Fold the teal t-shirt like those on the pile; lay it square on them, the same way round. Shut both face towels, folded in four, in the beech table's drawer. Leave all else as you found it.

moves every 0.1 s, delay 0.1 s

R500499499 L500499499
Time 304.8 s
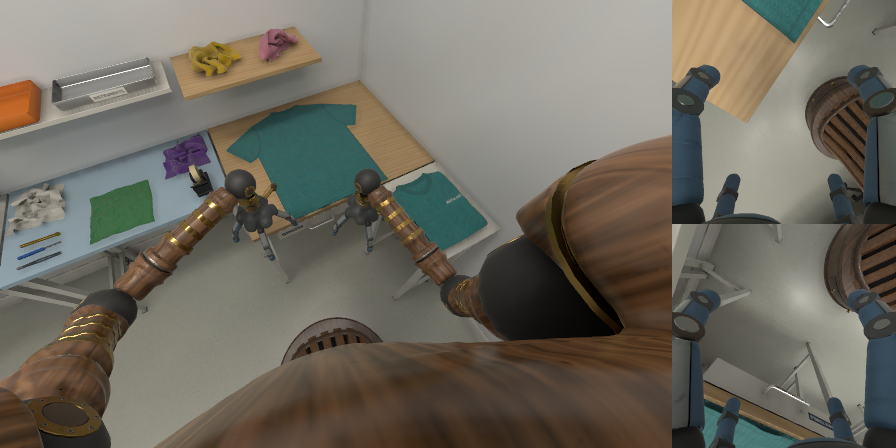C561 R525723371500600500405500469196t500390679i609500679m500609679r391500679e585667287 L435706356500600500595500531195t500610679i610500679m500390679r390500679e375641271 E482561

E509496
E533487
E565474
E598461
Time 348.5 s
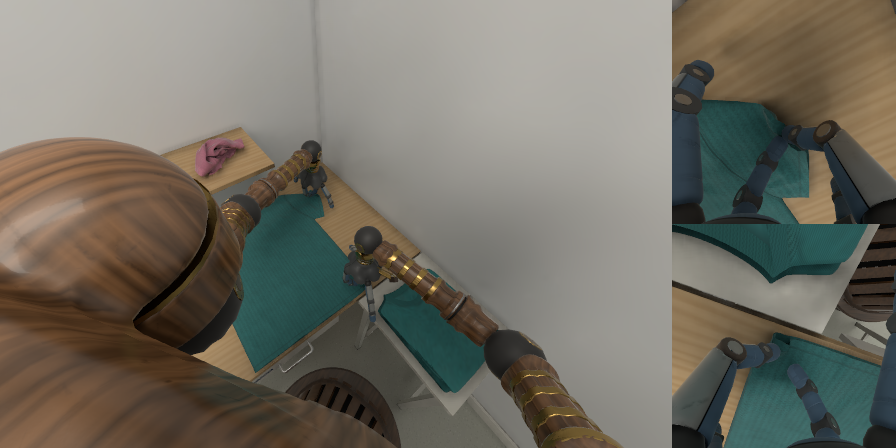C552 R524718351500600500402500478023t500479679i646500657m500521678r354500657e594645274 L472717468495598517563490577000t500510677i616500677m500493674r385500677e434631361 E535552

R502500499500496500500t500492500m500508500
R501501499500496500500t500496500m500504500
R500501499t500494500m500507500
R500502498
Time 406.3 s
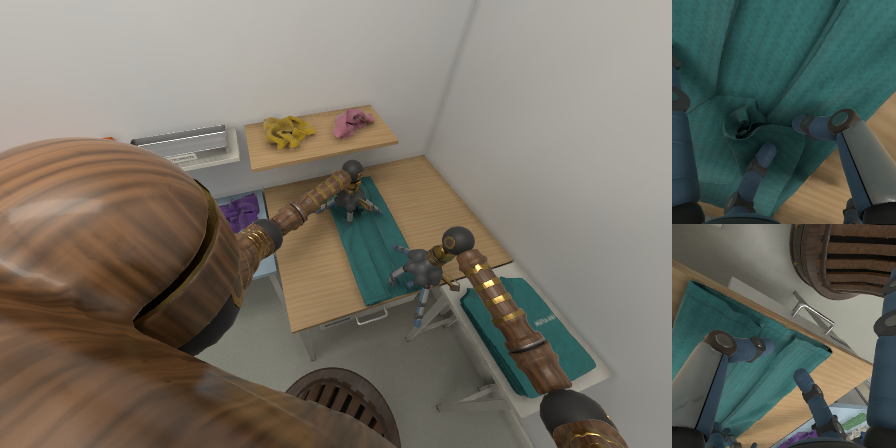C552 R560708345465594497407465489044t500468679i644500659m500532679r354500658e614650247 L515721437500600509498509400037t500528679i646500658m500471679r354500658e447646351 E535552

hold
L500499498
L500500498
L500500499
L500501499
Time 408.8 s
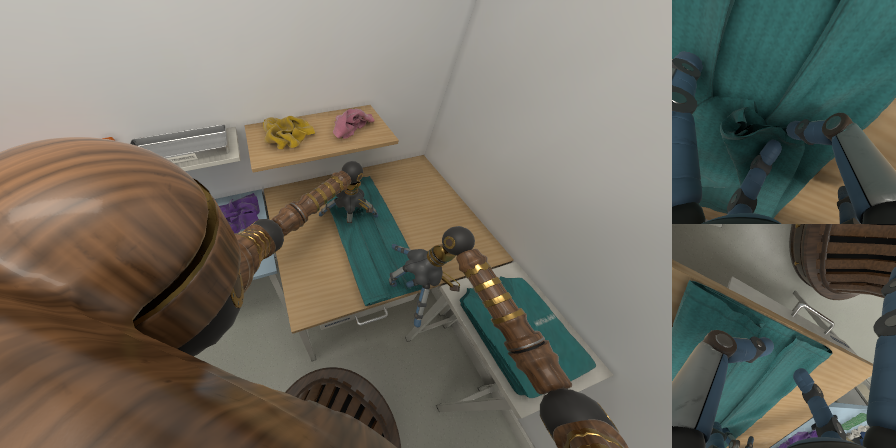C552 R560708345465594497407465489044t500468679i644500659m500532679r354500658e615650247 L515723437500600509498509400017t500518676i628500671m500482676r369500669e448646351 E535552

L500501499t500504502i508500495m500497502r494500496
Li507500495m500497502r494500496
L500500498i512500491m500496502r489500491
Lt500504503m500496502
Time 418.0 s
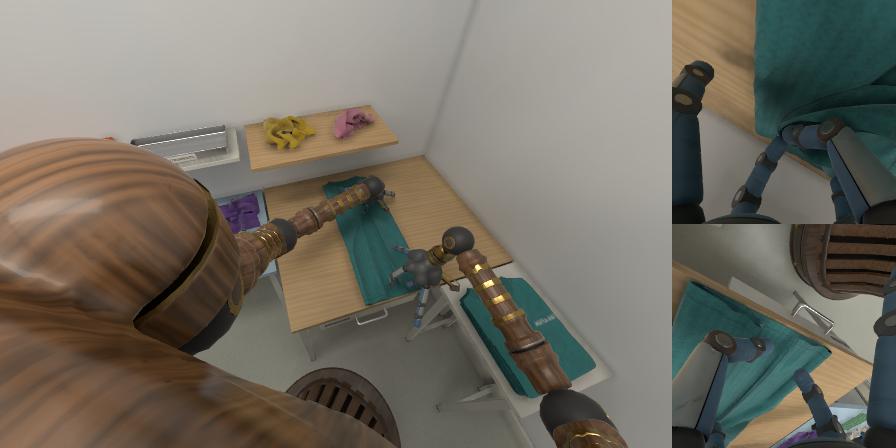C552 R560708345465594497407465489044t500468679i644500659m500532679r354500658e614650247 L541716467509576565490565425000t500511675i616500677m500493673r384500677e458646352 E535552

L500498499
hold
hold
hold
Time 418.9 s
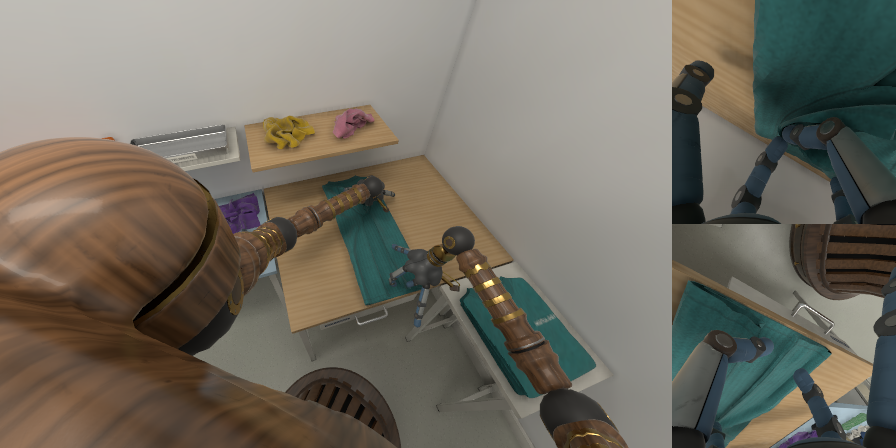C552 R560708345465594497407465489044t500468679i644500659m500532679r354500658e614650247 L541716468509575565490566425000t500511675i616500677m500493673r384500677e458645352 E535552

Lt500502500i520500489m500497501r483500491
L499499497t500510503i522500486m500486505r477500486
L498498498t500509504i523500484m500486506
L498499498t500513503m500483505r486500490
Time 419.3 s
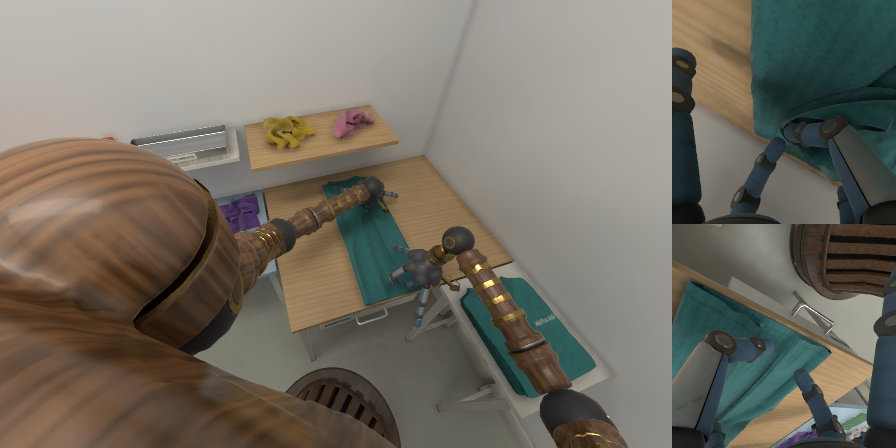C552 R560708345465594497407465489044t500468679i644500659m500532679r354500658e614650247 L540717467509576565489566425011t500517677i634500666m500487675r367500667e457646352 E535552

L499498498t500507501m500490502r491500493
Lm500495501r493500495
hold
hold
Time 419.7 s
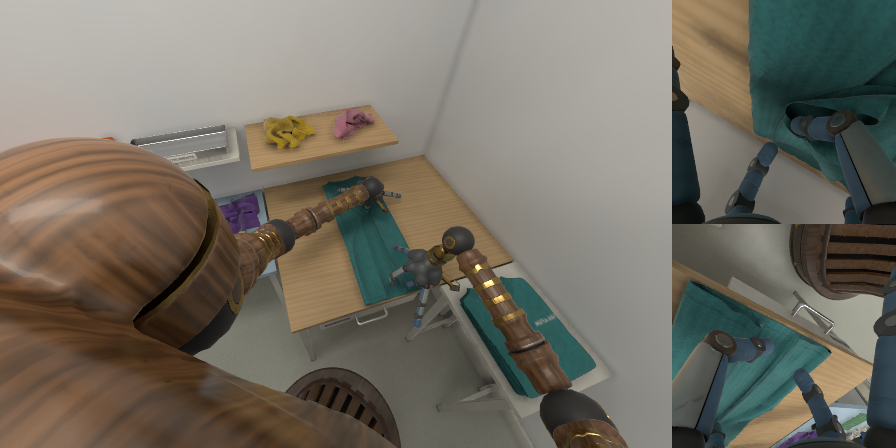C552 R560708345465594497407465489044t500468679i644500659m500532679r354500658e614650247 L540717467509576565489566425032t500526679i646500658m500474679r355500658e457646351 E535552

R504497495499502497500 L500487496499501501500t500503500m500497500
R509495492498504495500 L499475494497501502500
R511494490498505495500 L499474491495501502500t500505500m500494499
R512494489498506495500e506497496 L500479488494503502500m500496500e497491509
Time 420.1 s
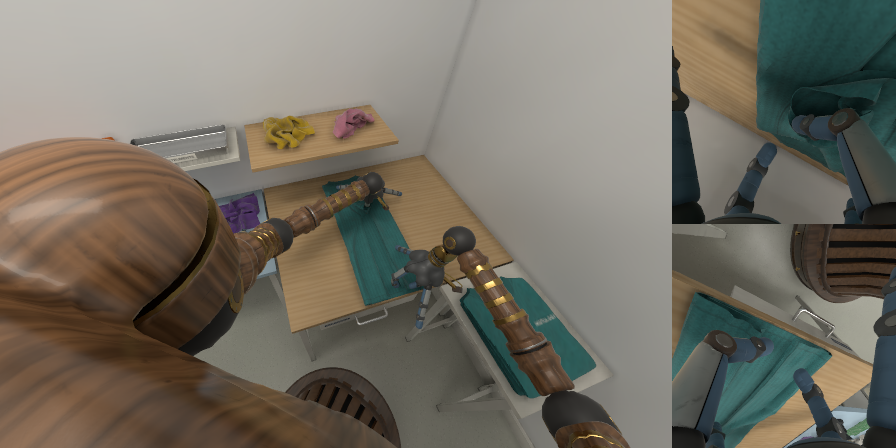C552 R563707343469595497405469494044t500468679i644500659m500532679r354500658e615650246 L539710465509577563487563424037t500528679i646500658m500472679r354500658e455646352 E535552

R513495489498508495500e506498494 L499483483493504503500m500497500e495492508
R515496489498510495500 L498485478492505504500e495494506
R516496487498510496500 L498487472491505505500e495496504
R518495486498510496500 L497487467491505505500e494498502
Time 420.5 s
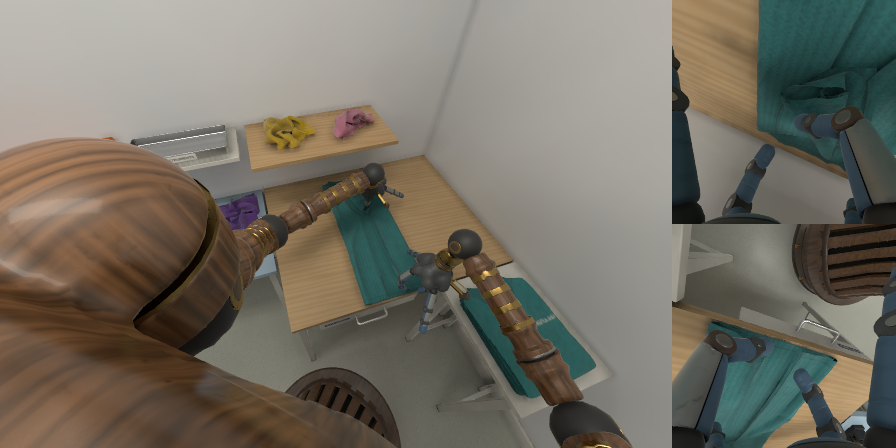C552 R569705338476597498403476507044t500468679i644500659m500532679r354500658e617651242 L539704457509584553479554418043t500531679i646500658m500469679r354500658e451644354 E535552

R518496485498511495500 L497488461490506505500e494500499
R517496485498512495500 L498490457490506505500e495501498
R516497485497512495500 L498492456489506505500e497501499
R516498486497512495500 L499495456489507505500e499501499
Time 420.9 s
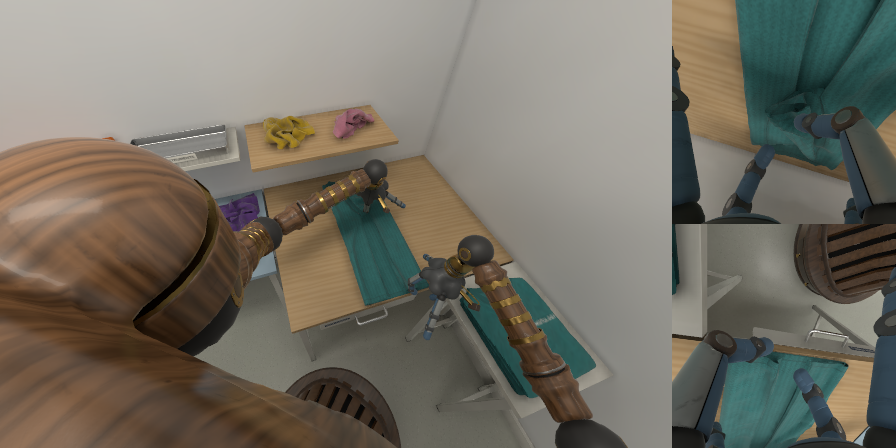C552 R577704333482598499405483525044t500468679i644500659m500532679r354500658e618653235 L538699440507591541469541414043t500531679i646500658m500469679r354500658e447645352 E535552

R515499486498511496500e508497490 L500498457491508505500e498502496
R513499485499509497500e514492489 L501499457493509504500e497505494
R513499484499508498500e512494489 L501499457495510503500e496507492
R512499485499507498500e512494489 L501499457496511503500
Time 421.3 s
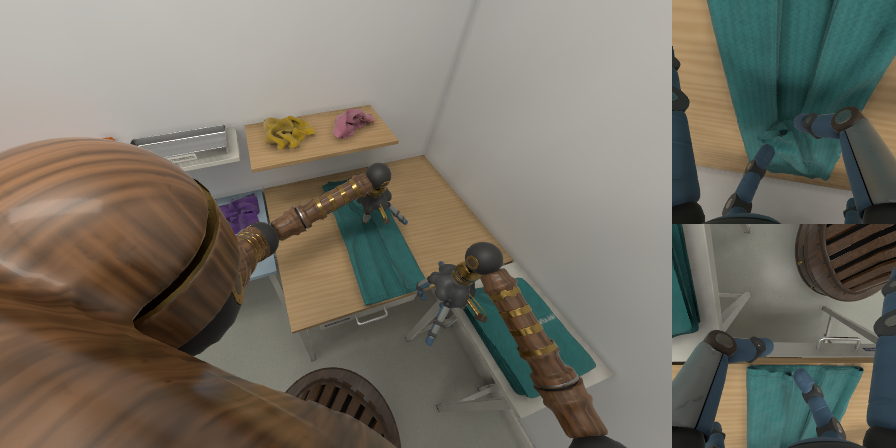C552 R583704327487599499409489540044t500468679i644500659m500532679r354500658e620653229 L538698421506595530455529415043t500531679i646500658m500469679r354500658e444647349 E535552

R511499485499507498500e515491489 L502500456496511503500
R512500485499507498500e511494488 L502501456496511503500
R513500485499507499500e505499486 L502501456496511503500
R512499485499507499500e508496487 L503500456496511503500
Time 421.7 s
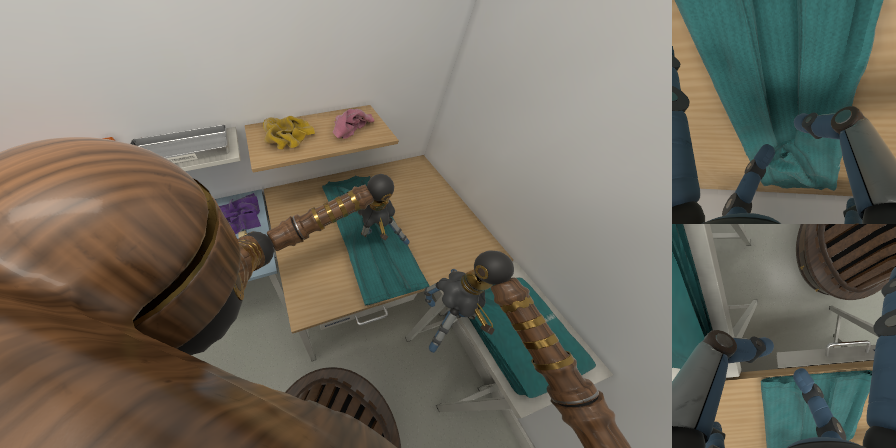C552 R589704321490599500414492550044t500468679i644500659m500532679r354500658e625650223 L538699403507597524440523423043t500531679i646500658m500469679r354500658e441651344 E535552

R511499485499507498500e514490489 L503500456496511503500
R510499486500508498500e511493488 L503501455496511503500
R510500486500508499500 L503501456496511502500
R509500486499507499500 L504501456496511502500
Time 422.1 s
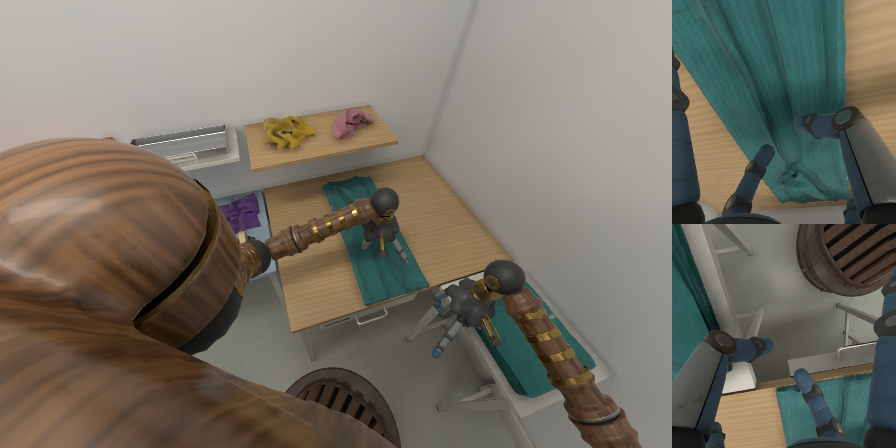C552 R594703315492600500420494560044t500468679i644500659m500532679r354500658e629648217 L540699384507598519428518433043t500531679i646500658m500469679r354500658e439654340 E535552

R509499487499507498500 L504501457496511503500
R509499488499507498500 L503502458496511503500
R508500488499507499500e502498490 L504502459496510502500e503502497
R507500488500507499500e506494490 L505502459496510502500
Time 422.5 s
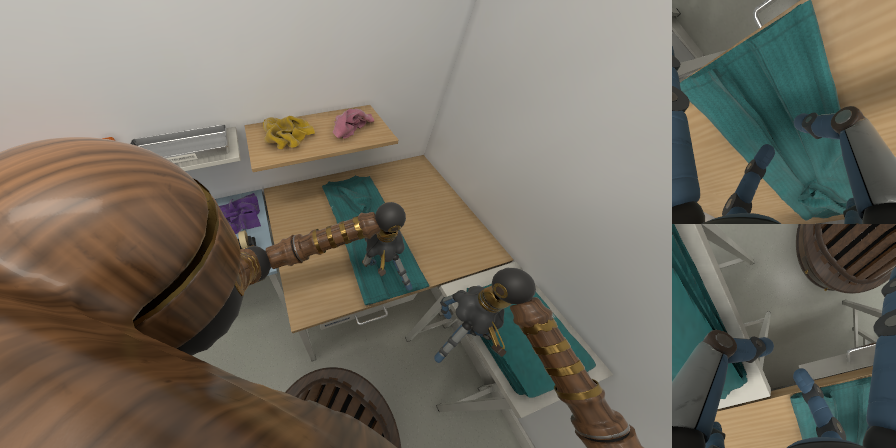C552 R598703309494600500427496569044t500468679i644500659m500532679r354500658e629649211 L542699365506599513417512446043t500531679i646500658m500469679r354500658e439657336 E535552

R506499488500506498500e509492491 L505502461496510503500e505498504
R505499489499506498500e508493493 L505502462497510502500e504490516
R506499490499506499500e504497493 L505502464497509502500e502482526
R504500491500506499500e500500492 L505502465497509502500e506479530
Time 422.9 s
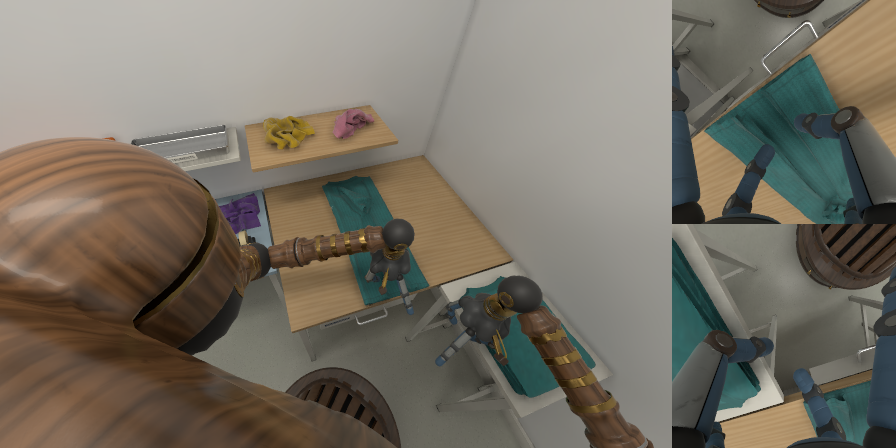C552 R601704305497600500435498576044t500468679i644500659m500532679r354500658e632647206 L544701348504600508409507458043t500531679i646500658m500469679r354500658e439656338 E535552

R504499491500506499500e498502493 L505503466497508502500e509482525
R503499491499505499500 L505503467497508501500e511490515
R503499492499505499500 L505502469497508501500e513488516
R502499492500505499500 L505502471497508501500e515489515
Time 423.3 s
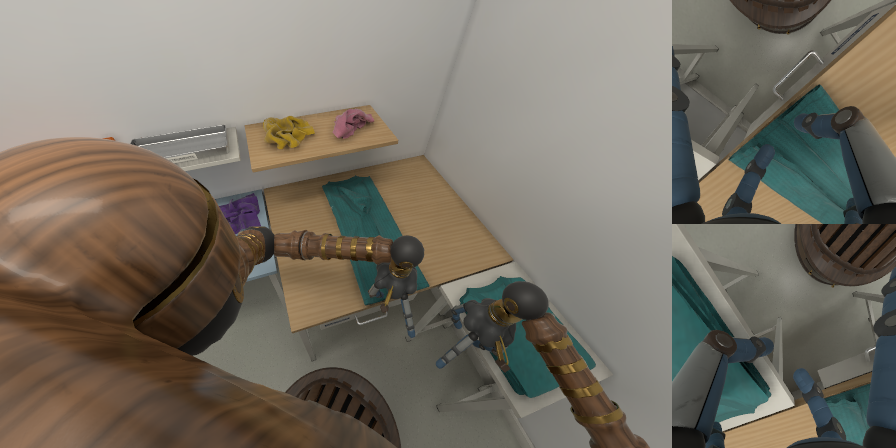C552 R603704301498600500441499581044t500468679i644500659m500532679r354500658e631647202 L546702333502600504405503470043t500531679i646500658m500469679r354500658e443648348 E535552

R501500493500505499500e502498496 L505503473497507501500e515496506
R501500494500504499500e506494498 L505503476497506501500
R501499496500502499500e505495500 L503501485
hold
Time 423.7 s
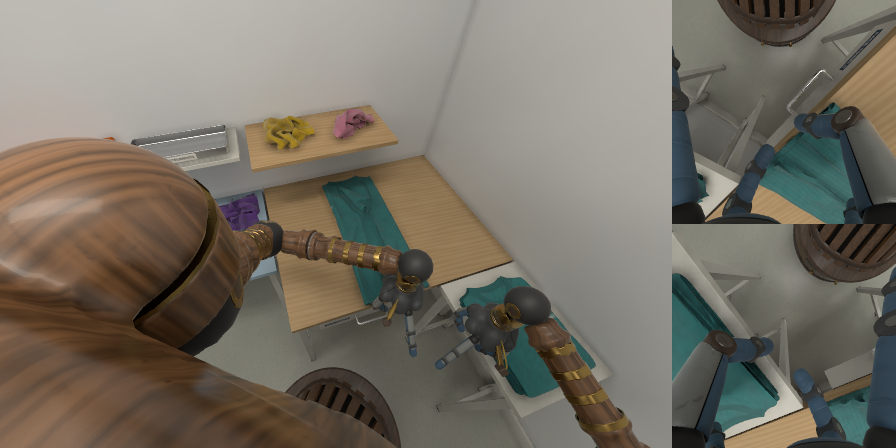C552 R604704299500600500447500585044t500468679i644500659m500532679r354500658e632646199 L549703322501600501402501480043t500531679i646500658m500469679r354500658e449646351 E535552

hold
hold
hold
hold
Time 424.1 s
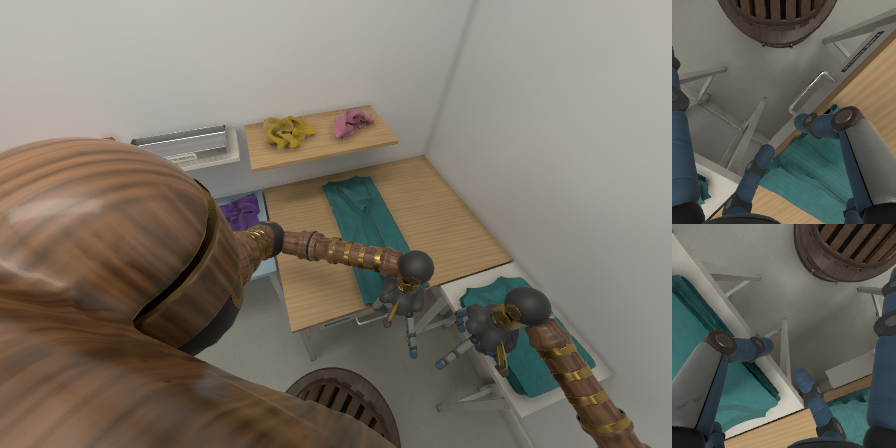C552 R604704298500600500447500585044t500468679i644500659m500532679r354500658e632646199 L549703322501600500402501479043t500531679i646500658m500469679r354500658e449647351 E535552

R498499500 L499500500
hold
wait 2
B500499503
R499500499 B502494512
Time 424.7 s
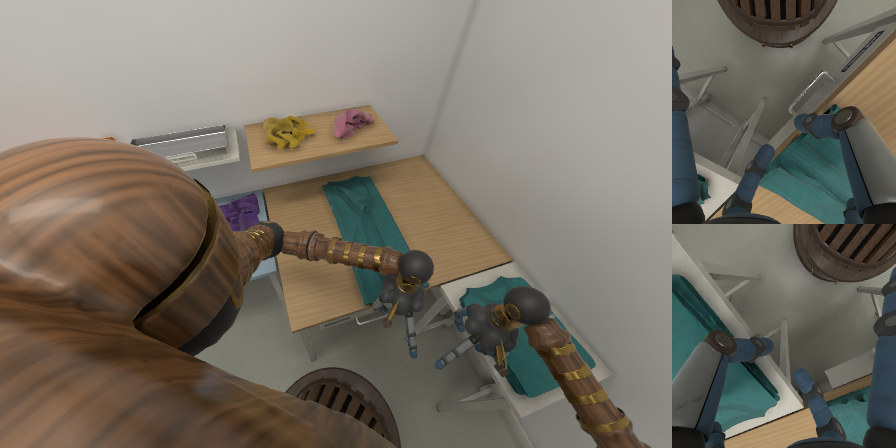C552 R604704299500600500447500585044t500468679i644500659m500532679r354500658e632646199 L549704322501600500402501479043t500531679i646500658m500469679r354500658e449647351 E535552

B504487524
L500500500 B506480536
B508475546
B510470555
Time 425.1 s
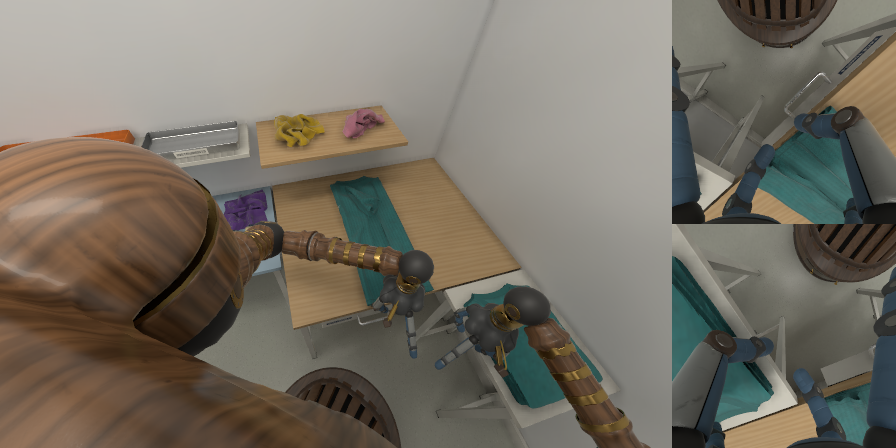C552 R604704299500600500447500585044t500468679i644500659m500532679r354500658e633646199 L549704322501600500402501479043t500531679i646500658m500469679r354500658e450647351 E535552

B511466563
B513462570
B514461574
B514460576
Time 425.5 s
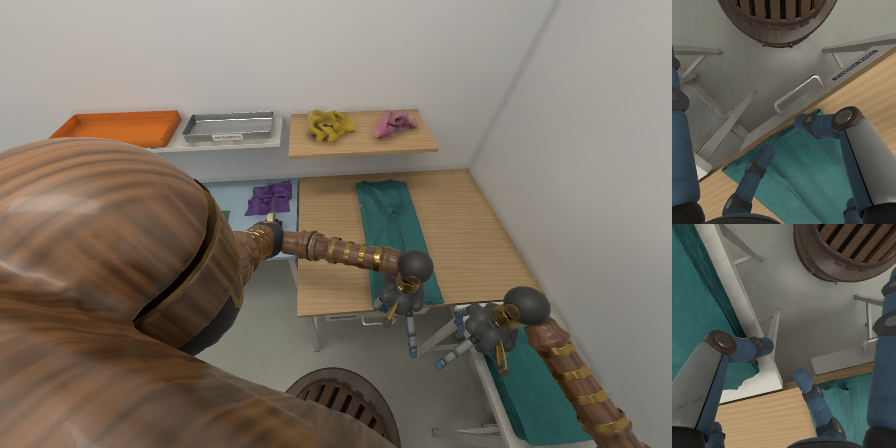C552 R604704299500600500447500585044t500468679i644500659m500532679r354500658e632646199 L549704322501600500402501479043t500531679i646500658m500469679r354500658e449647351 E535552

B514460575
B514461573
B513464569
B511467563
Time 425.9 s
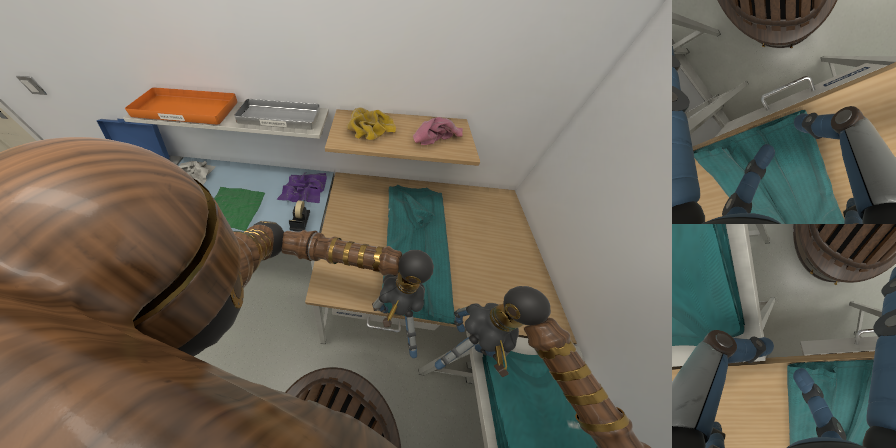C552 R604704299500600500447500585044t500468679i644500659m500532679r354500658e632646200 L549704323501600500402501479043t500531679i646500658m500469679r354500658e449647351 E535552

B510471554
B508477544
B505483533
B503489521
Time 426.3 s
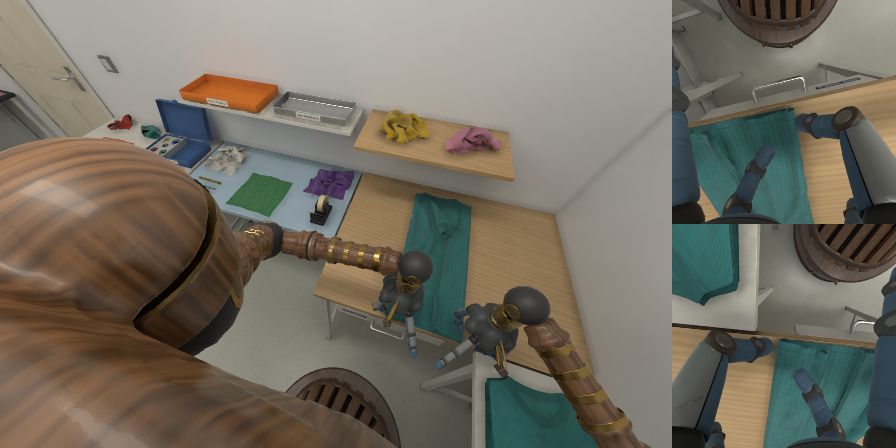C552 R603704299500600500447500585044t500468679i644500659m500532679r354500658e631646200 L548704322501600500402501479043t500531679i646500658m500469679r354500658e448647351 E535552

B501495510
hold
hold
hold
